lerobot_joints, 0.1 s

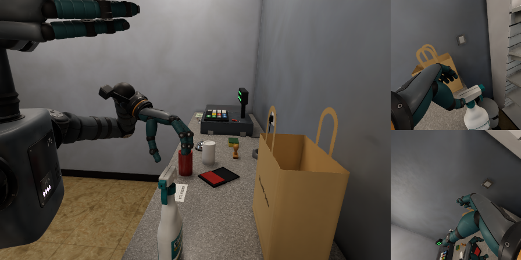R joints 38 99 52 137 -80 67 -30, 252 -159 604, 55 82 16, 83 -55 -4, 96, tips 15 -12 123, 21 106 124, 4 106 125, -13 107 122, -28 104 102. L joints 66 45 -36 138 68 -78 59, 374 19 304, 12 -47 -87, -85 41 -34, 58, tips 15 -11 124, 21 -83 125, 4 -84 125, -12 -84 122, -28 -86 109. Torso joints 814. Camera 300 -471 517, 26 92 -30, 96 -27 1
{"right_j1.pos": 37.6, "right_j2.pos": 98.6, "right_j3.pos": 51.7, "right_j4.pos": 136.8, "right_j5.pos": -80.5, "right_j6.pos": 67.0, "right_j7.pos": -29.7, "right_grip.pos": 100, "right_thumb_x.pos": 14.9, "right_thumb_y.pos": -12.0, "right_thumb_z.pos": 123.1, "right_index_x.pos": 21.1, "right_index_y.pos": 105.6, "right_index_z.pos": 124.2, "right_middle_x.pos": 3.9, "right_middle_y.pos": 106.3, "right_middle_z.pos": 125.3, "right_ring_x.pos": -12.6, "right_ring_y.pos": 106.7, "right_ring_z.pos": 121.6, "right_little_x.pos": -28.2, "right_little_y.pos": 104.3, "right_little_z.pos": 102.2, "left_j1.pos": 66.0, "left_j2.pos": 45.3, "left_j3.pos": -36.3, "left_j4.pos": 138.0, "left_j5.pos": 67.8, "left_j6.pos": -77.7, "left_j7.pos": 58.9, "left_grip.pos": 60, "left_thumb_x.pos": 14.9, "left_thumb_y.pos": -10.6, "left_thumb_z.pos": 124.3, "left_index_x.pos": 21.0, "left_index_y.pos": -83.3, "left_index_z.pos": 125.5, "left_middle_x.pos": 4.1, "left_middle_y.pos": -83.6, "left_middle_z.pos": 125.4, "left_ring_x.pos": -12.4, "left_ring_y.pos": -83.8, "left_ring_z.pos": 121.6, "left_little_x.pos": -27.5, "left_little_y.pos": -85.9, "left_little_z.pos": 109.1, "t1.pos": 813.6}

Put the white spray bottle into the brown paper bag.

{"right_j1.pos": 37.6, "right_j2.pos": 98.6, "right_j3.pos": 51.7, "right_j4.pos": 136.8, "right_j5.pos": -80.5, "right_j6.pos": 67.0, "right_j7.pos": -29.7, "right_grip.pos": 100, "right_thumb_x.pos": 14.9, "right_thumb_y.pos": -12.0, "right_thumb_z.pos": 123.1, "right_index_x.pos": 21.1, "right_index_y.pos": 105.6, "right_index_z.pos": 124.3, "right_middle_x.pos": 3.9, "right_middle_y.pos": 106.3, "right_middle_z.pos": 125.3, "right_ring_x.pos": -12.6, "right_ring_y.pos": 106.7, "right_ring_z.pos": 121.6, "right_little_x.pos": -28.2, "right_little_y.pos": 104.3, "right_little_z.pos": 102.2, "left_j1.pos": 64.1, "left_j2.pos": 45.5, "left_j3.pos": -36.8, "left_j4.pos": 138.7, "left_j5.pos": 66.8, "left_j6.pos": -76.8, "left_j7.pos": 59.5, "left_grip.pos": 50, "left_thumb_x.pos": 15.4, "left_thumb_y.pos": -20.7, "left_thumb_z.pos": 123.8, "left_index_x.pos": 21.0, "left_index_y.pos": -78.1, "left_index_z.pos": 125.5, "left_middle_x.pos": 4.1, "left_middle_y.pos": -80.9, "left_middle_z.pos": 125.4, "left_ring_x.pos": -12.4, "left_ring_y.pos": -80.9, "left_ring_z.pos": 121.6, "left_little_x.pos": -27.6, "left_little_y.pos": -83.0, "left_little_z.pos": 109.0, "t1.pos": 813.5}
